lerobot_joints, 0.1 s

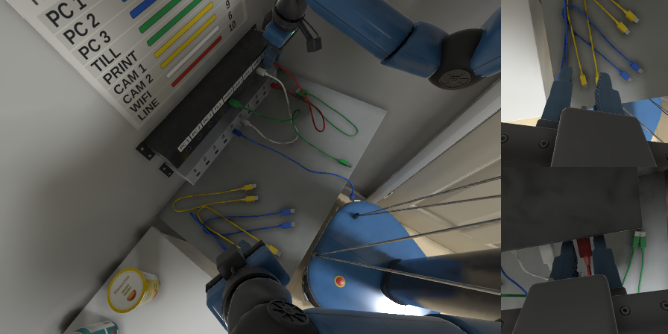R joints -5 19 95 -2 -94 6, 612 -173 1023, 35 0 -94, -1 -100 0, 21. L joints 28 -15 138 21 -101 -38, 385 288 1056, 46 -15 -87, -31 -95 0, 28. Torso joints 804. Base. Camera 308 269 1464, 34 -29 -90, -81 -57 -13
{"right_j1.pos": -5.4, "right_j2.pos": 18.8, "right_j3.pos": 95.4, "right_j4.pos": -2.0, "right_j5.pos": -93.9, "right_j6.pos": 5.8, "right_grip.pos": 22, "left_j1.pos": 27.6, "left_j2.pos": -15.0, "left_j3.pos": 138.4, "left_j4.pos": 20.7, "left_j5.pos": -101.4, "left_j6.pos": -37.6, "left_grip.pos": 30, "t1.pos": 803.5, "forward.pos": 0.0, "left.pos": 0.0, "turn_left.pos": 0.0}

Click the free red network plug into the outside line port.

{"right_j1.pos": -5.4, "right_j2.pos": 18.8, "right_j3.pos": 95.4, "right_j4.pos": -2.0, "right_j5.pos": -93.9, "right_j6.pos": 5.8, "right_grip.pos": 33, "left_j1.pos": 27.6, "left_j2.pos": -15.0, "left_j3.pos": 138.4, "left_j4.pos": 20.7, "left_j5.pos": -101.4, "left_j6.pos": -37.5, "left_grip.pos": 30, "t1.pos": 803.4, "forward.pos": 0.1, "left.pos": 0.0, "turn_left.pos": 0.0}
